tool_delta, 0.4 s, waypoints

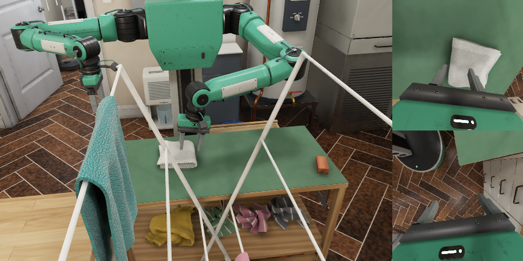R -391 522 1072, -1 100 0, 8 0 -100, 100. L -45 646 938, -17 99 -1, -98 -17 -8, 53. Base. Camera 1531, -2 53 85, 100 4 0

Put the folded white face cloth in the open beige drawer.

R500500500 L499496522 B500500500
